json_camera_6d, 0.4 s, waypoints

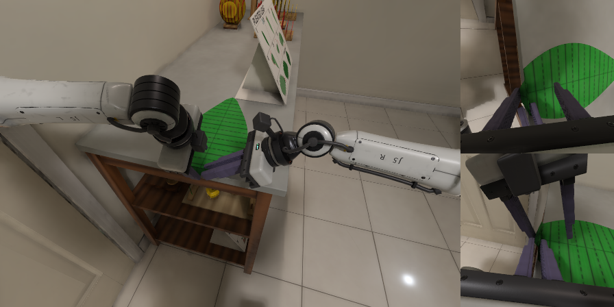R -53 44 501, -80 28 52, 19 -71 68, 14. L -81 19 521, 8 34 94, 18 -93 32, 72. Base. Head 10 46. Camera 407, 0 -70 -72
{"right": {"position": [-0.053, 0.044, 0.501], "rotation": [-0.562, -0.646, -0.517, 0.194, -0.710, 0.676], "gripper": 0.014}, "left": {"position": [-0.081, 0.019, 0.521], "rotation": [-0.981, -0.140, 0.134, 0.176, -0.931, 0.320], "gripper": 0.072}, "base": [0.000, 0.000, 0.000], "head": [0.170, 0.799]}

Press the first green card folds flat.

{"right": {"position": [-0.053, 0.046, 0.499], "rotation": [-0.562, -0.650, -0.512, 0.194, -0.705, 0.683], "gripper": 0.000}, "left": {"position": [-0.086, 0.025, 0.516], "rotation": [-0.981, -0.139, 0.134, 0.185, -0.876, 0.446], "gripper": 0.072}, "base": [0.000, 0.000, 0.000], "head": [0.171, 0.798]}
